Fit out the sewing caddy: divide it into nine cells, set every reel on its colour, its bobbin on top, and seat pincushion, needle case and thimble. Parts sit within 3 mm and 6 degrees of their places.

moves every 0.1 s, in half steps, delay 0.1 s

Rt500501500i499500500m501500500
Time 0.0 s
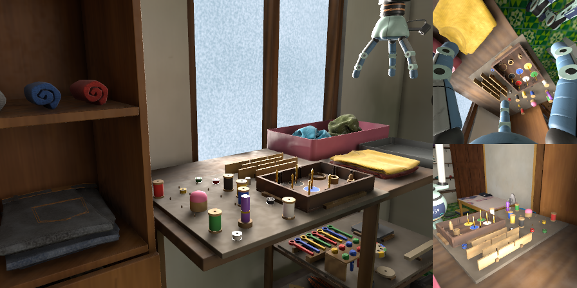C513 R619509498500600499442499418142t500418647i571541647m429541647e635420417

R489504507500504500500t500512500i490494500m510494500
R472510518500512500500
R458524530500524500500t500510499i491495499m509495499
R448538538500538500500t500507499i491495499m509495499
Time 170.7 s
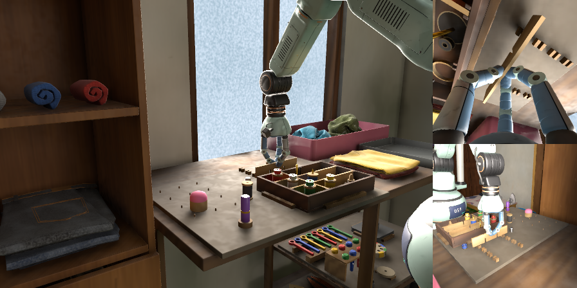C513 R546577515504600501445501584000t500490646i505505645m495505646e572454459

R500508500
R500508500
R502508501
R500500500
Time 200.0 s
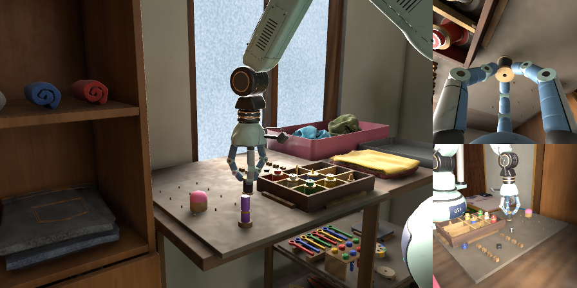C513 R521572469500600500417500444023t500480646i517510646m483509646e563441435

R566436541
R580452550
R587466557501500498500
R591476559
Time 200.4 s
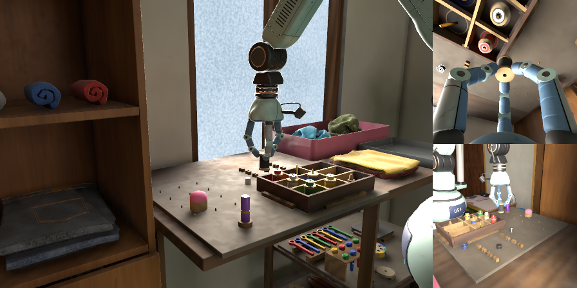C513 R534558477499600500417499444023t500480646i517510646m483509646e575433433

R589488558
R582500553
R557516538
R531528519
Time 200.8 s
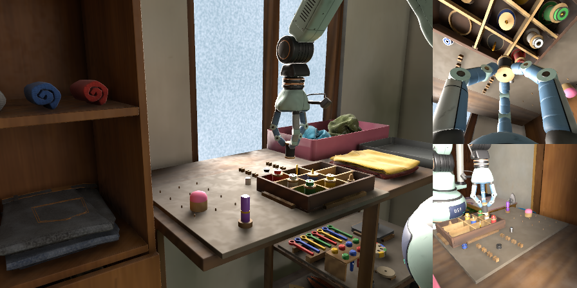C513 R554555490499600500417499444023t500480646i517510646m483509646e583431436

R512520507
R503506502
hold
hold
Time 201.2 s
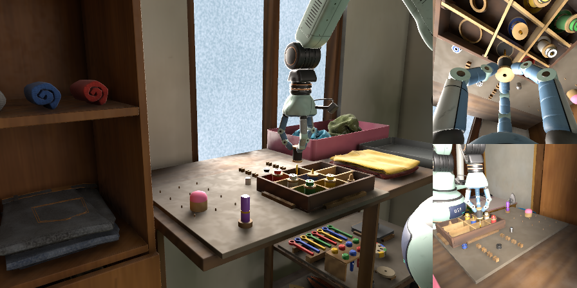C513 R558559492499600500417500444023t500480646i517510646m483509646e583433439

R500504500
R500510500
R501516498
R501520498
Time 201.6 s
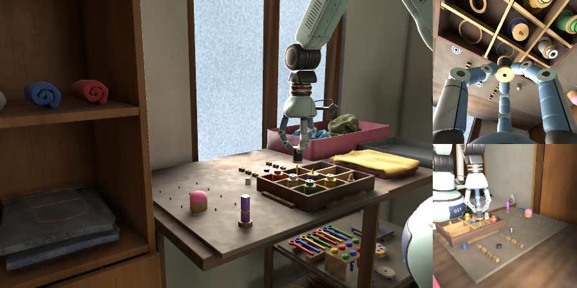C513 R558560492500600500417500444023t500480646i517510646m483509646e583433440

R500526500
R500534500
R500540500
R500542500
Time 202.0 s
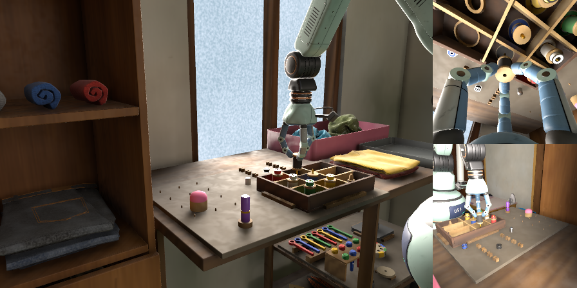C513 R558566492500600500417500444023t500480646i517510646m483509646e581436443

R500538500i488492493m513495494
R500530500
R501522498
R501514498
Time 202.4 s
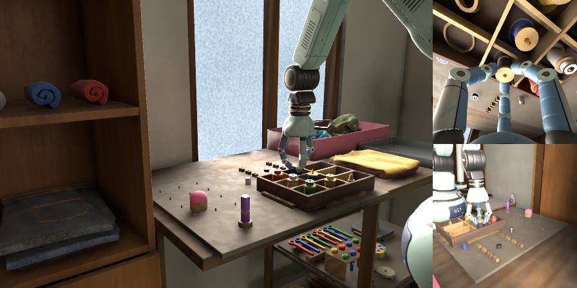C513 R558574492500600500417500444023t500480646i517509646m483510646e579440447

R500506500
hold
hold
Rt500507497i490494496m509495496
